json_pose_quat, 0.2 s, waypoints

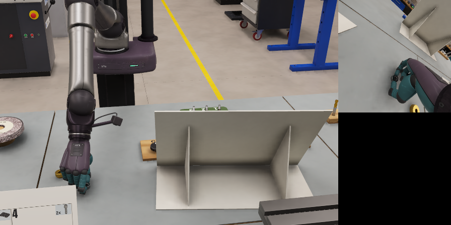R 757 -62 -4, 0 0 -100, 99 -12 0, 8, tips 18 31 106, 18 64 107, 6 44 65, -10 41 58, -21 41 53. Base. Camera 1657 86 699, -88 8 -47, 9 100 0
{"arm": {"position": [0.757, -0.062, -0.004], "rotation": [0.001, -0.747, -0.664, 0.001], "gripper": 0.008, "thumb": [0.018, 0.031, 0.106], "index": [0.018, 0.064, 0.107], "middle": [0.006, 0.044, 0.065], "ring": [-0.010, 0.041, 0.058], "little": [-0.021, 0.041, 0.053]}, "base": [0.000, 0.000, 0.000]}

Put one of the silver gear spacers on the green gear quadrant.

{"arm": {"gripper": 0.000, "thumb": [0.018, 0.036, 0.104], "index": [0.018, 0.058, 0.105], "middle": [0.006, 0.045, 0.063], "ring": [-0.011, 0.042, 0.056], "little": [-0.021, 0.041, 0.052]}}
